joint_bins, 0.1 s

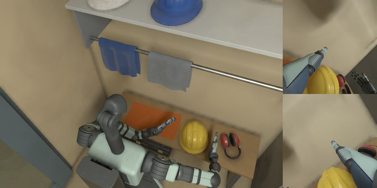R joints 38 63 71 66 -67 -15 3, 488 -373 681, 49 87 -1, 87 -49 -6, 25, tips 50 85 64, 22 118 85, 4 129 86, -15 121 82. L joints 48 13 68 78 -46 12 -32, 466 -152 688, 8 -100 -1, -100 -8 4, 24, tips 46 -87 62, 22 -120 81, 3 -128 86, -15 -122 82. Torso joints 584. Camera -287 -379 2149, 51 31 -80, 43 -90 -8

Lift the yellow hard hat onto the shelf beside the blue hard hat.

124 130 136 130 132 125 125 73 128 128 128 128 127 129 128 128 127 128 128 128 128 128 129 129 129 128 128 79 128 128 128 128 128 128 128 128 128 128 128 128 124
